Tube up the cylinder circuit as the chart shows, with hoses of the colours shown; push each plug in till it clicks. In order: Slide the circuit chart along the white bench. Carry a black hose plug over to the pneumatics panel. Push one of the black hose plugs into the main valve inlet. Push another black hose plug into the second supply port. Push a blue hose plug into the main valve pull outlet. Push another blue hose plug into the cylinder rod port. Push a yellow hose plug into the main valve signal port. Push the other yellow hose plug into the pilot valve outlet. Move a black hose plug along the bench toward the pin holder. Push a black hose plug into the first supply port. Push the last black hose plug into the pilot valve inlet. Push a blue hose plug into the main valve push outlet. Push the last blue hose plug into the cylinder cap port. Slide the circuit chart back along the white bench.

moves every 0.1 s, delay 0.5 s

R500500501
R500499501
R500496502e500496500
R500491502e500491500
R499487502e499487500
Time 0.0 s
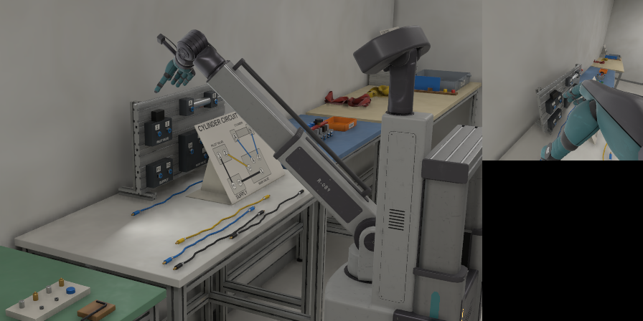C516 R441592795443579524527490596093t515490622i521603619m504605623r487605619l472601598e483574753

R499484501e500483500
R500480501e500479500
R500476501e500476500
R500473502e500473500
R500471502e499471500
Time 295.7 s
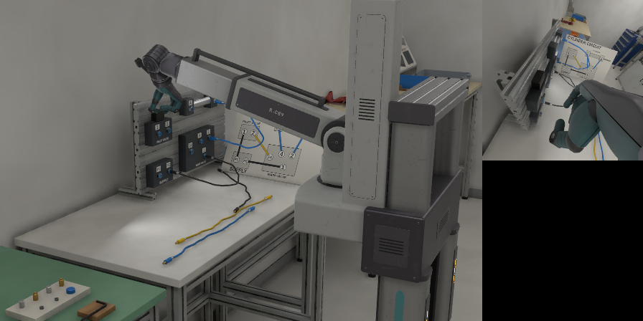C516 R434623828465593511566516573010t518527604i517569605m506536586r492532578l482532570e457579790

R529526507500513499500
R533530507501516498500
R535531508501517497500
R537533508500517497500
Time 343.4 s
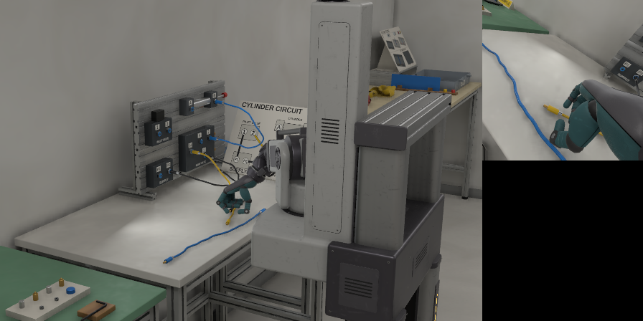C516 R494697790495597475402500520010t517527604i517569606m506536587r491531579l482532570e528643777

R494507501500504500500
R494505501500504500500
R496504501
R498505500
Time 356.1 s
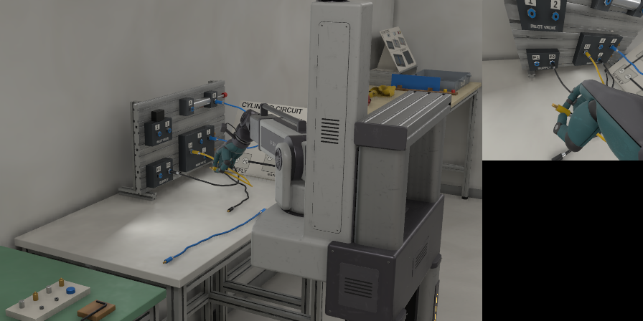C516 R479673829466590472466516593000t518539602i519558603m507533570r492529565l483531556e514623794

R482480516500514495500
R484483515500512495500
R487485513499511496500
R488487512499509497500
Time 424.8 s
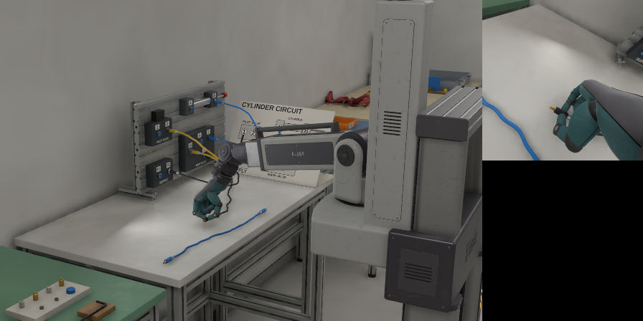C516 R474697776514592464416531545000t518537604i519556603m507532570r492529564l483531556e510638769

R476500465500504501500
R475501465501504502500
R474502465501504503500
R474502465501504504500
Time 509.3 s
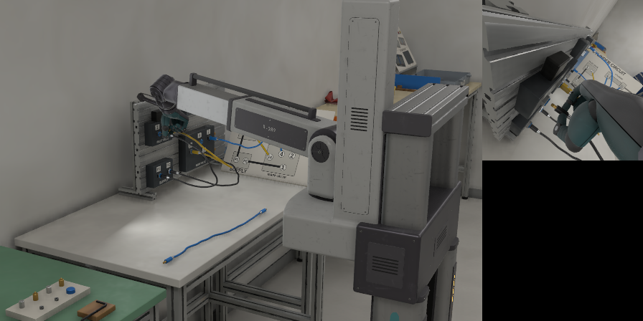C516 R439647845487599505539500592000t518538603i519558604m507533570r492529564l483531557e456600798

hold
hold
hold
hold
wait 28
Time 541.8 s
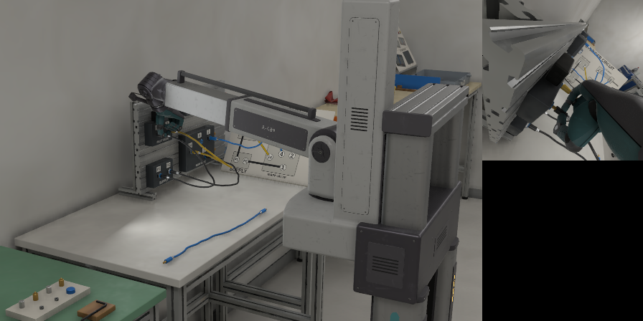C516 R437647845496600502551500586000t518538604i520557604m507533570r492529564l483531557e447599802

hold
R498500501499500498500
R497499501498501497500
R497499502498501497500
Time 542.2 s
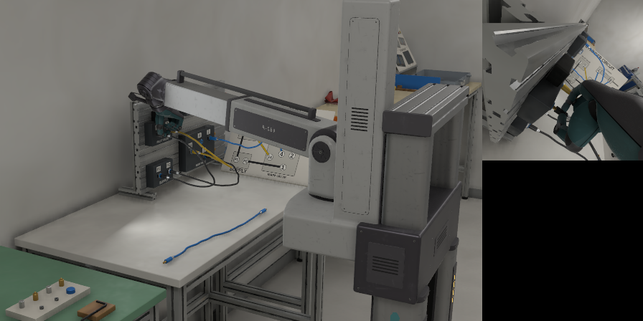C516 R437647845496600502551500586000t518538604i520557604m507533570r492529564l483531557e446599802

R497500502498500497500
R497500502499500498500
R496500502
hold
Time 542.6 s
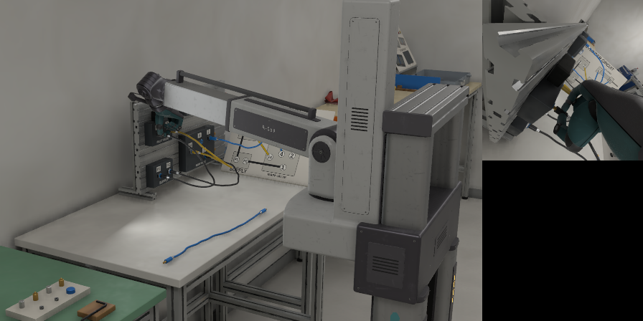C516 R437646845497600501552500586000t518538604i520557604m507533570r492529564l483531557e446599803

R497500502
hold
hold
hold
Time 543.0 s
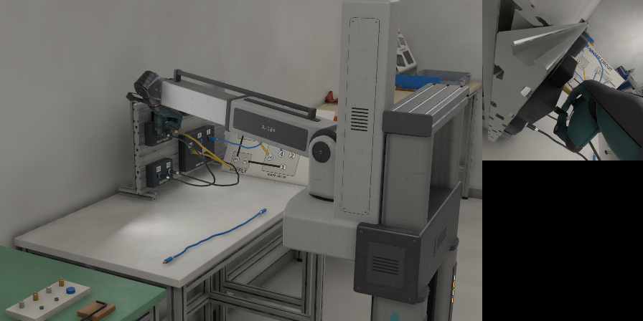C516 R436646845500600499552500585000t518538604i520557604m507533570r492529564l483531557e443598804

hold
R497500502502500503500
R497500501504500507500t504519484i502485491
R497500501505500509500
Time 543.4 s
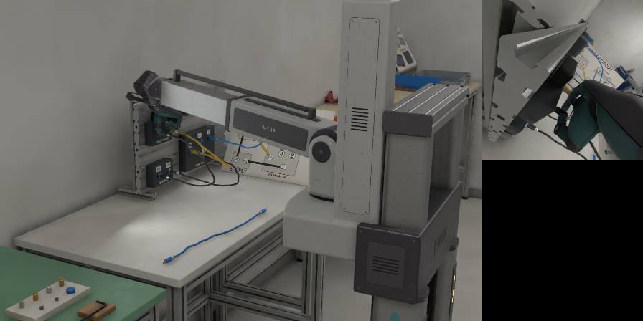C516 R436646846500600499552500585000t517538604i520557604m507533570r492529564l483531557e443598804

R497500501505500508500
R497500501504500506500
R497500501503500504500
Ri503484489
hold
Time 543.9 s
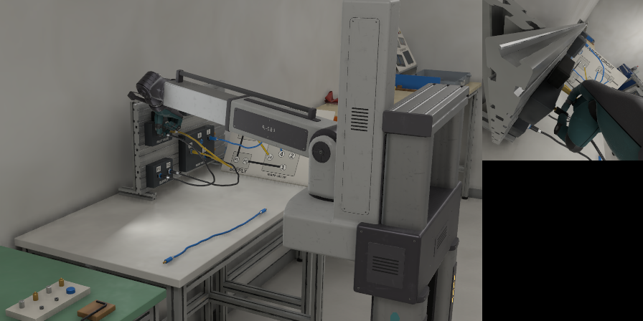C516 R436646846493600503553501585000t517538604i520558605m507533570r492529564l483531557e445599803

hold
hold
hold
hold
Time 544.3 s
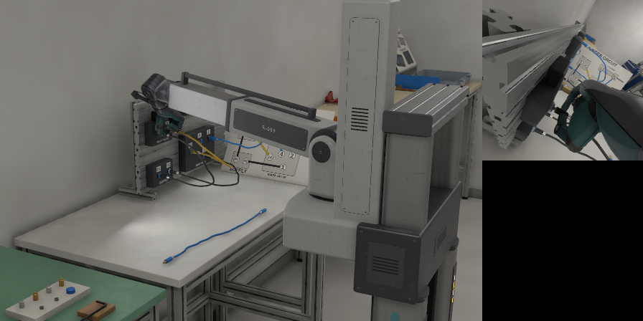C516 R436646846485599509553500585000t517538604i520558605m507533570r492529564l483531557e450600800

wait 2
R497499503t505522481i504481486
R496499504t506523480i505481485
hold
R495500504t506524479
R494500505i504482487
R493500505
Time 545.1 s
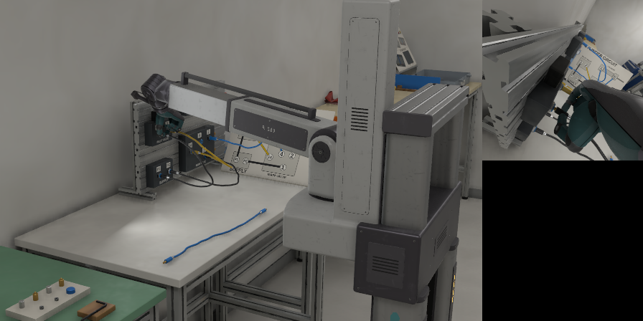C516 R435646846485599509553500585000t517538604i519558605m507533570r492529564l483531557e450600800

R493500505
R493500505t505522483i505480483
hold
hold
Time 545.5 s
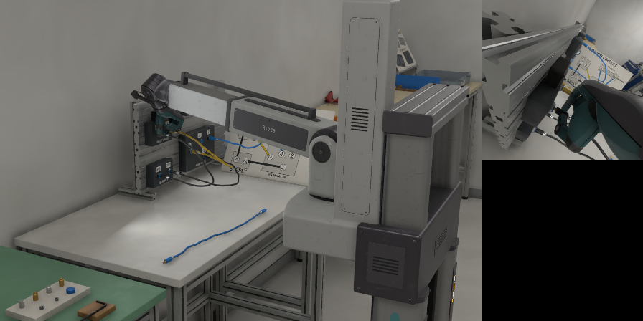C516 R435646846485599509553500585000t517538604i519557604m507533570r492529564l483531557e449600800

hold
hold
hold
hold
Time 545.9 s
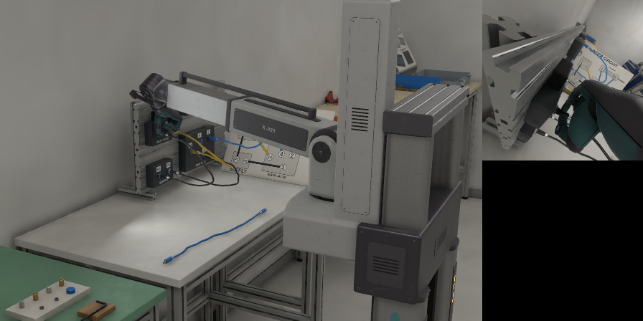C516 R434646847485599509553500585000t516539604i519557604m507533570r492529564l483531557e448600801

R499501501
R501501500
R502501499
R502500499
R502500500
hold
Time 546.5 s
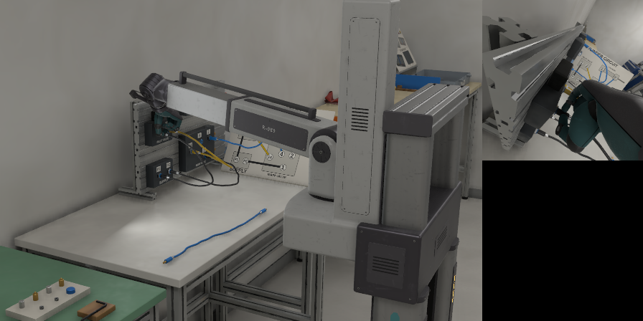C516 R434646847485598509553500585000t515539604i519557604m507533570r492529564l483531557e448600801

hold
hold
hold
hold
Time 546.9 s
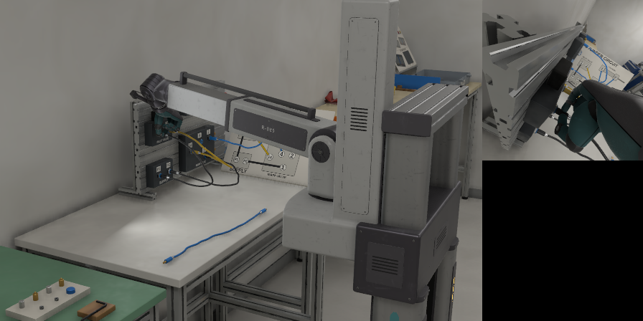C516 R434646846485599509552500585000t517538604i519557604m507533570r492529564l483531557e449600800

Rt502512492i502489493
Rt499500500i500501500r500500501
Rt500499500r500501500
Rr500500499
Rt500499499i500501500r500500499
Ri500501500
Rt499495500i499505501m500500501r500500501
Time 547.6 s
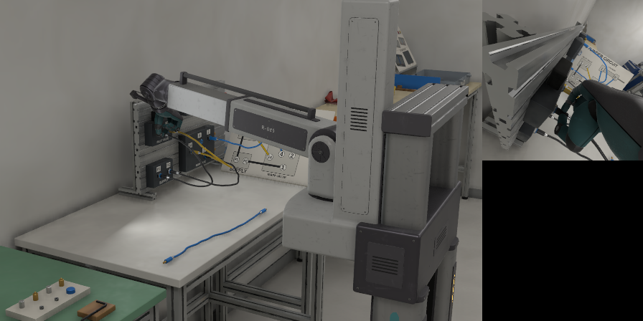C516 R434646846485599509552500585000t517538605i520557604m507533570r492529564l483531557e449600800

Rt499491499i498509501m500501508r499501505l499501504
Rt500489500i498510501m500502509r499501506l499500506
Rt501494500i499506501m500502509l500500510
Rt501499500i500502500m500503506r499501508l500501507
Rm500501503
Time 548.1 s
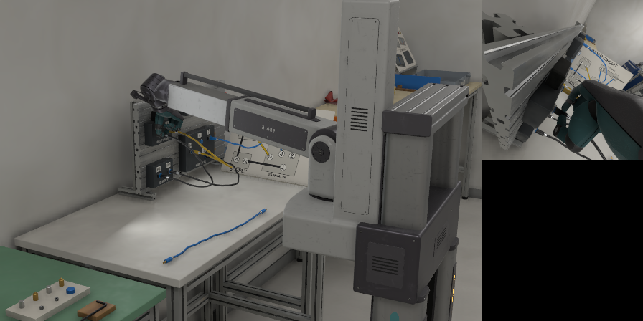C516 R435646846486599509553500585000t517536604i519559604m507533570r493529565l483531557e449600800

Rm499501503l500501504
Rm499501503r500501502l500501502
Rl500500502
Rm500501502r500500501l500500502
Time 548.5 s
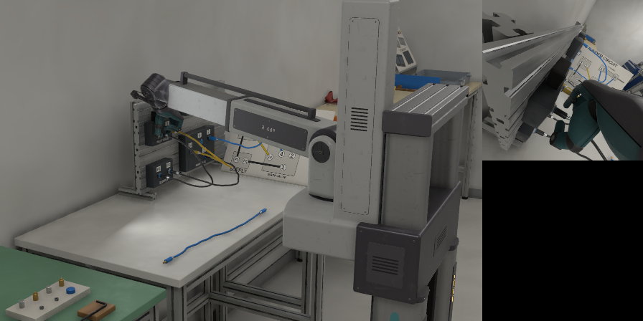C516 R435646846485599509553500585011t517526604i517569605m507534579r492530571l482531564e449600800

Rm500500502
R503494498
R509482495500501500500m500500502l501500501
R517479489500504500500m500500502
R526486482500510501500
R532496478501515501500
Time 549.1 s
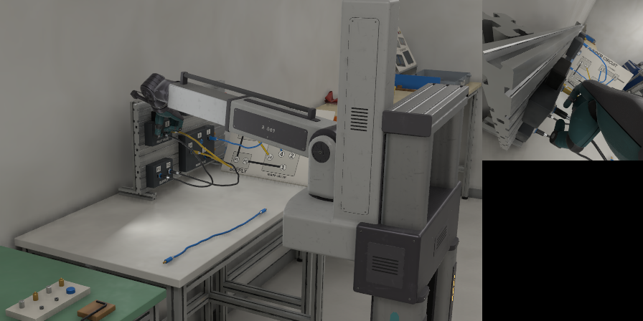C516 R435646846485599509553500585010t517527604i518569605m506536584r491531578l482532569e449600800

R535506476501517500500
R534513477500517500500
R533517478500518501500
R532520478500519500500
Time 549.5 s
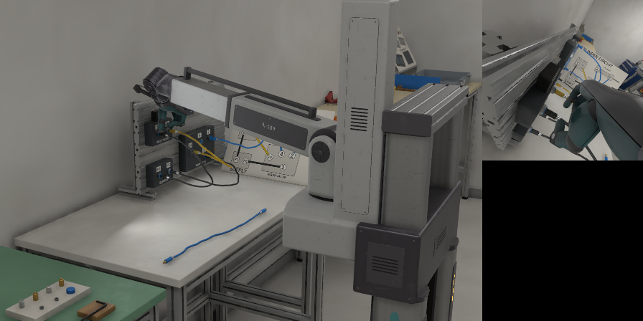C516 R439640844485598509555500584010t517527604i518569605m506536586r491531578l482532570e452595798

R531523479500518500500
R530525481500518500500
R530526482500519500500
R529527484500518500500
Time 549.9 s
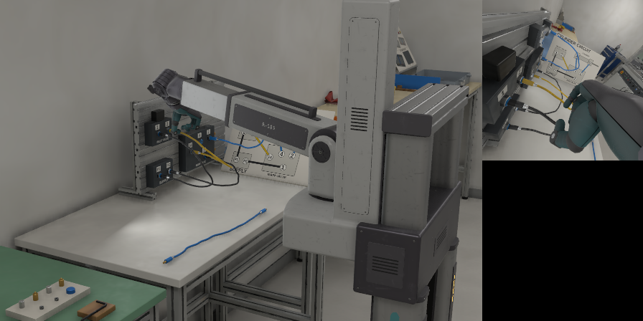C516 R454641834486598514573500568010t517527604i518569605m506536587r491531579l482532570e461596789

R529528485500518500500
R528528486500518499500
R527528488500518499500
R526527489500518500500
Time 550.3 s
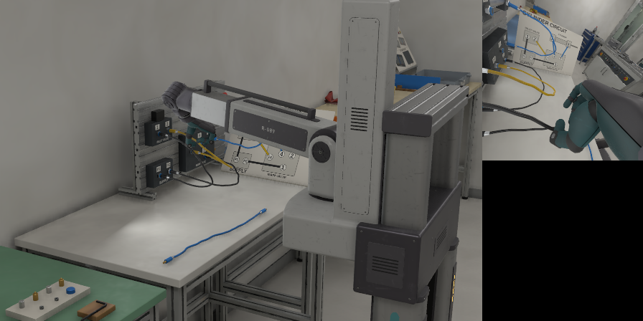C516 R468651824489598519589501546010t517527604i518569605m506536587r491531579l482532570e469604783

R525527490500518500500
R525527492500518499500
R525526494500518499500
R524525495500517500500
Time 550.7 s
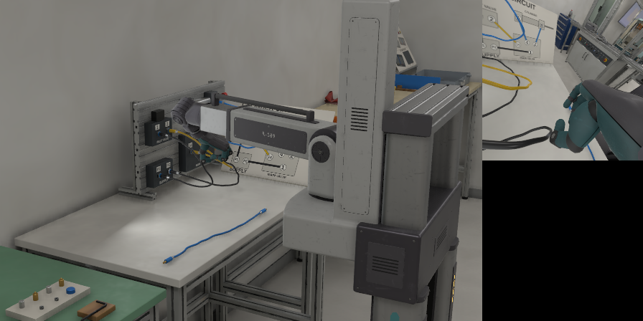C516 R481663817495597522598501520010t517527604i518569605m506536587r491531579l482532570e475615780

R522524496500516500500
R519522497500514499500
R518521498500513499500
R516519499500512500500
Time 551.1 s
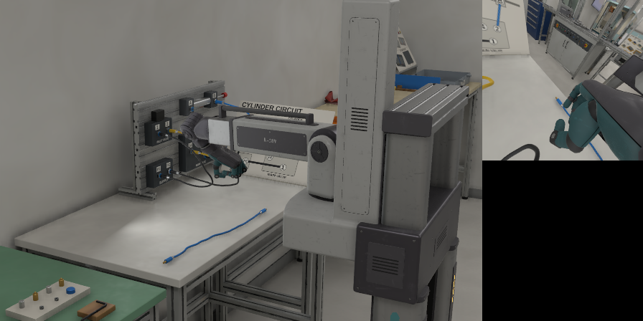C516 R493675813501597524600501492010t517527604i518569605m506536587r491531579l482532570e482625782

R513517499500510500500
R511515499500508499500
R509512500500507499500
R506508500500505500500
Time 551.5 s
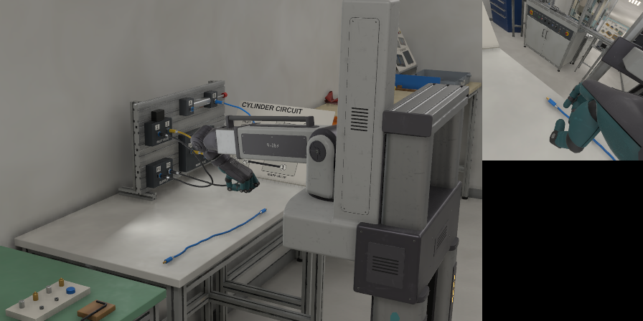C516 R503685810507597524595500469010t517527604i518569605m506536587r491531579l482532570e488634786

hold
hold
R499500501
hold
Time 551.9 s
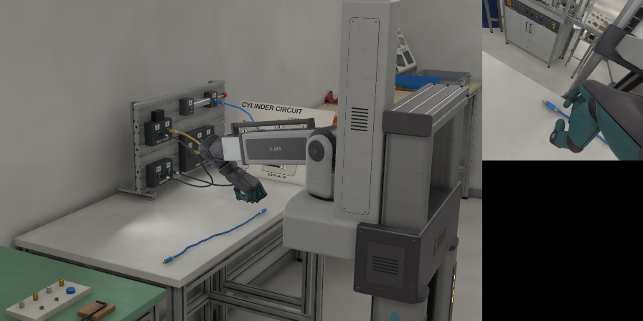C516 R510693810512597523589500454010t517527604i518569605m506536587r491531579l482532570e492640789

hold
hold
hold
hold
R509506503500501500500
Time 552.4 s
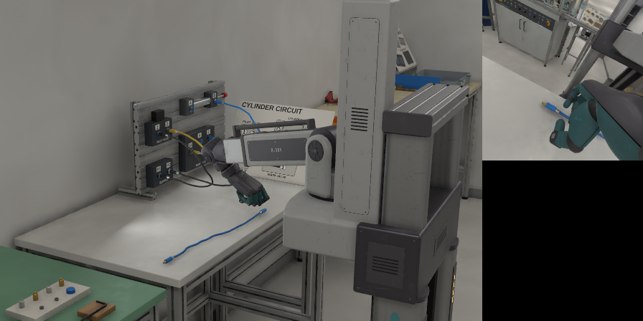C516 R511695810513597523587500450010t517527604i518569605m506536587r491531579l482532570e494642790

R517512506500502500500
R516514506500502500500
R511514504
R505513502500501499500
R501511501
R500507500
hold
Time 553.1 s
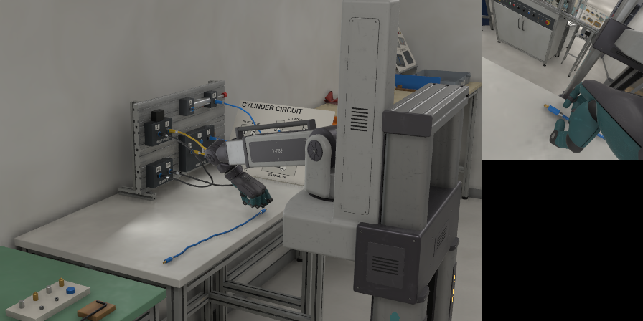C516 R515698811513597522586500449010t517527604i518569605m506536587r491531579l482532570e497644792

hold
Ri499501502
Rt500501501i499500502
Rt500505501i500497501
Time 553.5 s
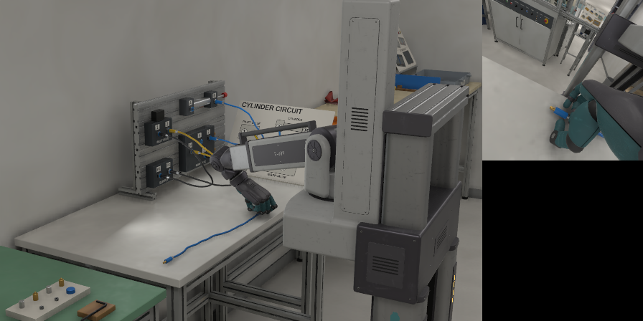C516 R518703812514597522585500447010t517527604i518568604m506536587r491531579l482532570e499649793

Ri500496500
hold
Ri500496500
Ri500496500
Rt499502500
Rt499503501i500496500
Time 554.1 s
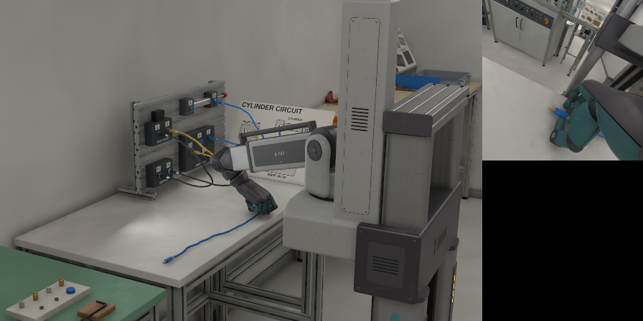C516 R519703812514597522585500448007t518529604i518566604m506536587r491531579l482532570e499649793

Rt500503501i501496500
Rt500503501i501496500
Rt500502501i500499500
Rt500504498i501496497m500500498r500500498l500500499
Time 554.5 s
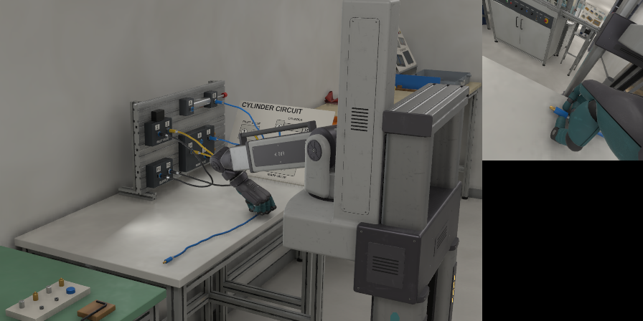C516 R518704812514597522585500448001t518532603i518561604m506536587r491531579l482532570e499649793

Rt500509496i501491494m500498496r500499496l501499497
Rt501512494i503488492m500498496l502499496
Rm500498496r500499496l502499496
Rt501512494i503487492m500498496r500499496l502500496
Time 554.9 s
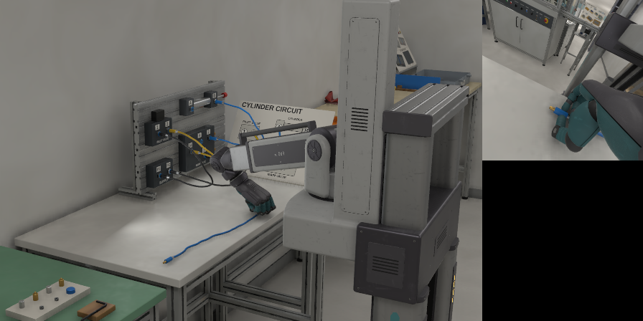C516 R518704812514597522585500448000t518535603i519558604m506536587r491531579l482532570e499649793

Rm500498496r500499496l501499496
Rm500499496r500499496l501499496
Rm500499496r500499496l500499496
Rt501514491i503486490m500499496r500499496
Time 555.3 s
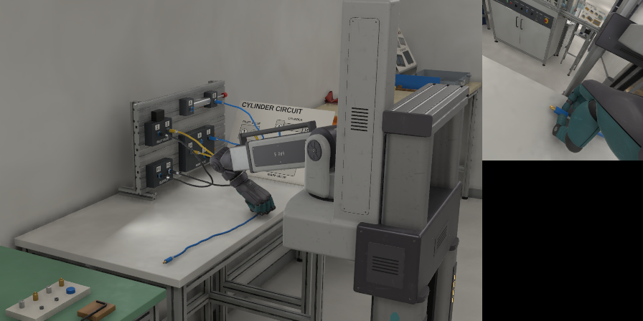C516 R518704812514597522585500448000t518536603i519557603m506535583r491530576l483531567e499649793

R500500501502498499500t501515490i503485489m500499496r500499496
R499497501504496498500t501516490m500499496r500499496l500501499
R499492500505495497500t501514491i503486491m500500496r500500496l501501499
R499489500507493496500t500509494i501490494m501500496r500500496l501501498
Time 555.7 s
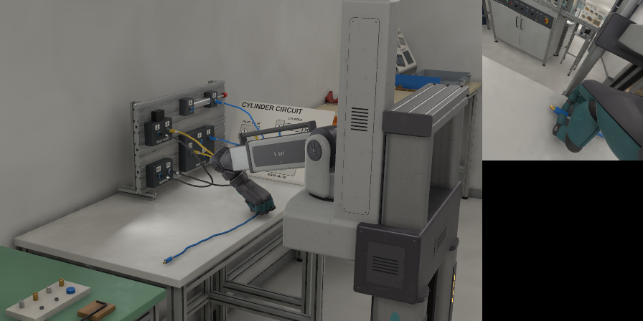C516 R518704812514597522585500448000t518537603i519557603m506533579r491529572l484530561e499649793

R499487502509491495500t500506495i501493496r500500496l500501498
R498484506510489494500m500501497
R496482515508486494500t501508494i497492495
R495483525506484495500t502509494i501490494r500501498l500500501
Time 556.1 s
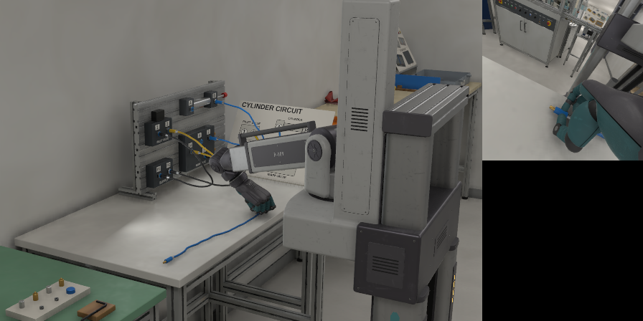C516 R518703812515595526587500451000t518537604i520557603m507532574r492528568l483530558e499649791

R496484531504483496500t501507495i502491495
R497485533503483497500t501509494i501489494
R498487534503482497500t501511492i497489492l501500501
R498489534502481497500t502513491i500487491
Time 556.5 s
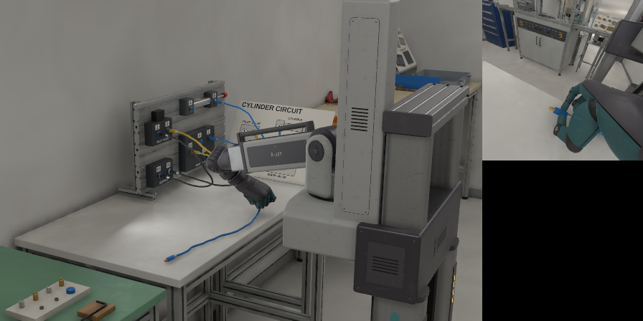C516 R518696814517590541594499465000t517537604i520557604m507532570r492528565l483531556e498646783

R498490534502482498500t502515490i502486490
R498492535503482498500t502516489i503484489
R496493534503481498500
R496493533504482498500t502516488i503485489
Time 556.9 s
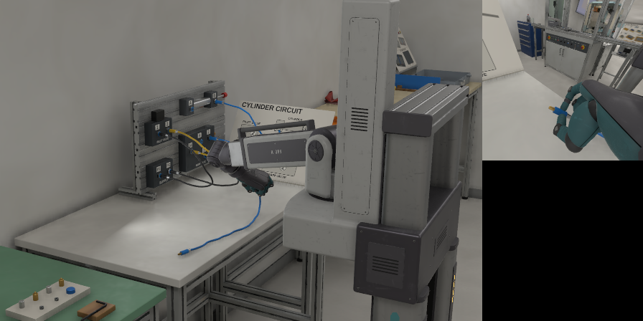C516 R516689828510587549599495490000t518537604i521557604m507532570r492529564l483531556e498643784

R495494532505482498500
R493494532506482499500
R492494531506482499500
R491494531506482499500
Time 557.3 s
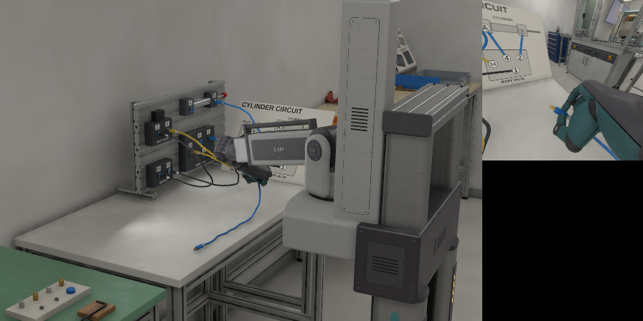C516 R515685843499585552598491517000t518537604i519556603m507532570r492529564l483531556e502641789

R488494531507482500500
R487493531507482500500
R485492531506483499500
R483491531504483498500
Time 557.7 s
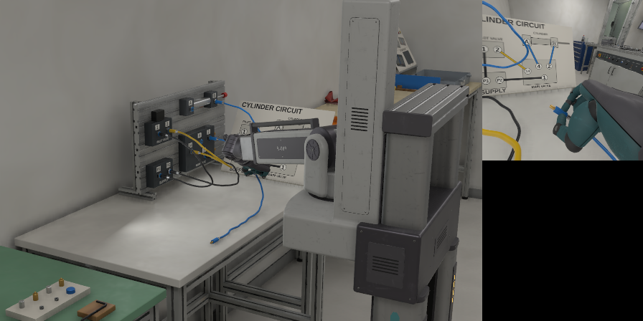C516 R512682858486582556590487542000t518537604i520556603m507532570r492529564l483531556e507641794

R480489532502482497500
R478488533501482495500
R477488532499485492500
R478488529496487489500
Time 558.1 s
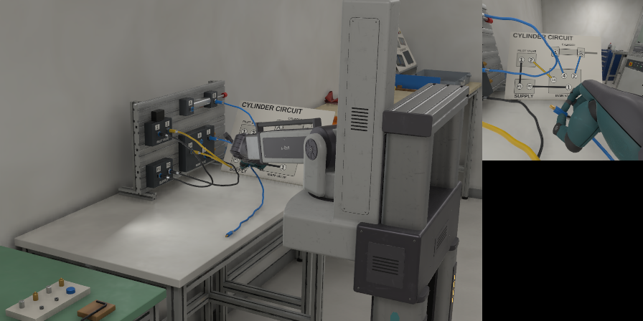C516 R506679871472577557575481563000t518537604i520556603m507533570r492529564l483531556e512642801

R480489524495490488500
R483490519495493488500
R485492515495495488500t502515489i503487491
R488494512495496489500t501510492i501491495r500500498
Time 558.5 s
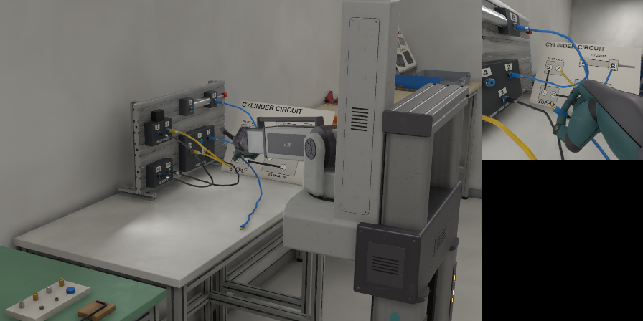C516 R497674885463579550555475580000t519537604i520556603m507533570r492529564l483531556e513640812

R490495510496497490500t501507494i501494497
R492496508496498491500
R493497506497499493500
R494497505498499494500t499507495
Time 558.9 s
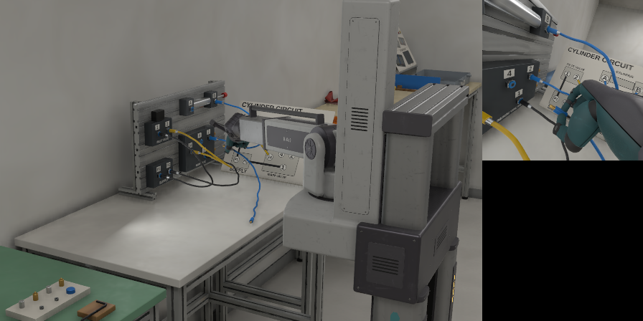C516 R489670894473588539539473588000t519537604i520556603m507532570r492529564l483531556e507632825

hold
R499499501
hold
hold
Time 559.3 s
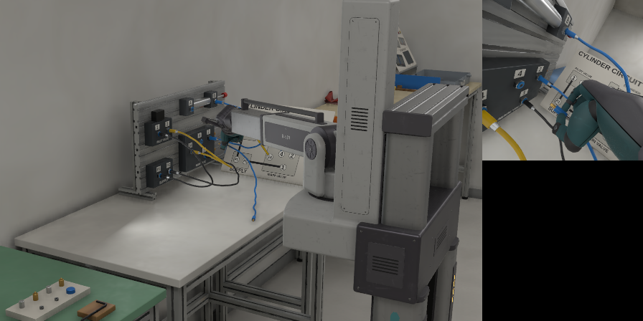C516 R486668898485594532531474591000t520537603i519558604m507533570r492529564l483531556e500628833

hold
hold
hold
hold
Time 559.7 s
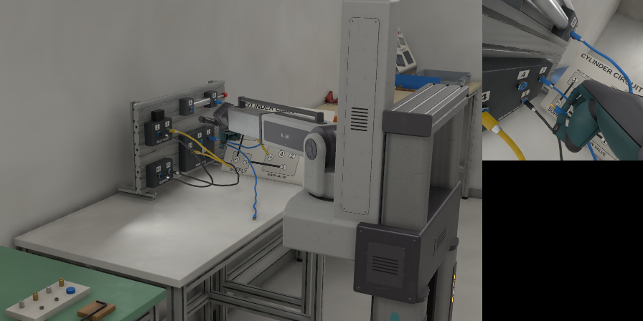C516 R485668899488594531530474592000t519537603i519558604m507533570r492529564l483531556e497626835

hold
hold
hold
Ri502492495
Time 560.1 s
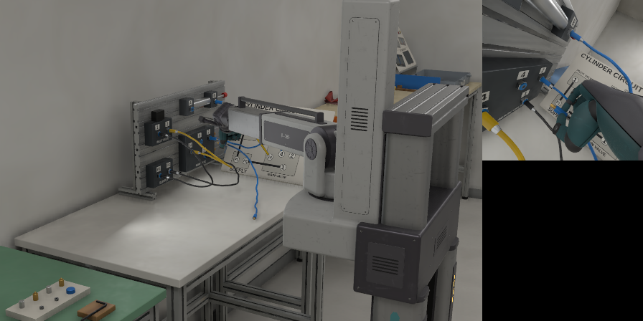C516 R485668899488594531530474592000t519537603i519558604m507533570r492529564l483531556e497626835

hold
hold
hold
hold
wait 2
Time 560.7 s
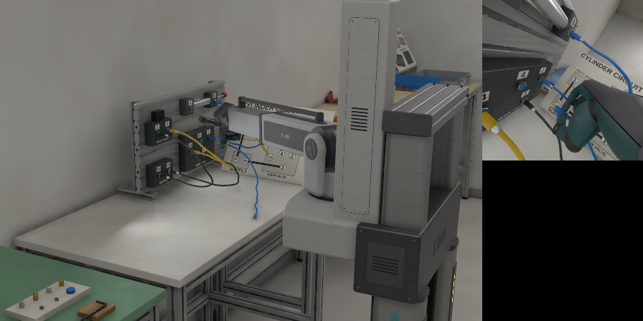C516 R485668899488594531530474592000t519537603i519558604m507533570r492529564l483531556e497626835

hold
hold
hold
hold
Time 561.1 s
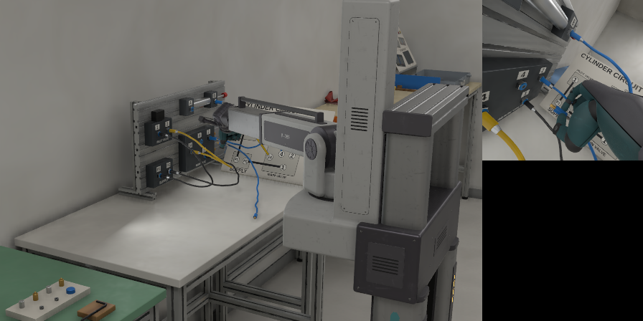C516 R485668899488594531530474592000t519537603i520558604m507533570r492529564l483531556e497626835

hold
hold
hold
hold
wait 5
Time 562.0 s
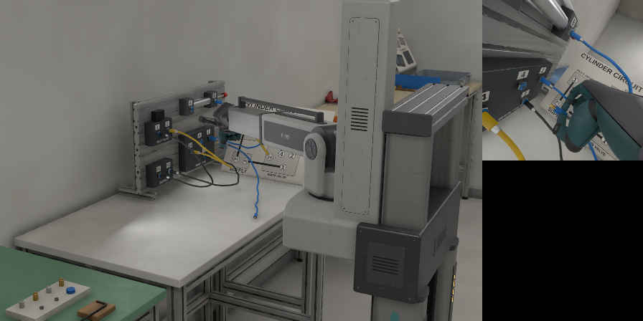C516 R485668899488594531530474592000t519538603i520558604m507533570r492529564l483531556e497626835

hold
hold
hold
hold
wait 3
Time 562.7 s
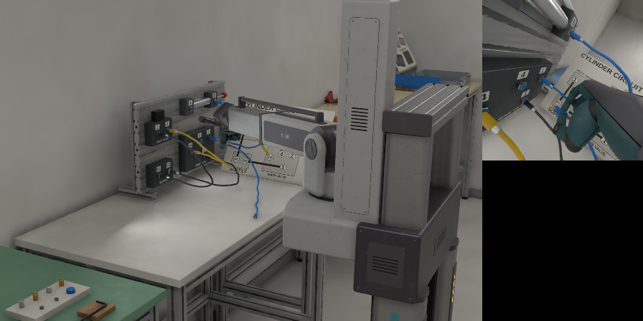C516 R485668899488594531530474592000t519538603i520558604m507533570r492529564l483531556e497626835

hold
hold
hold
hold
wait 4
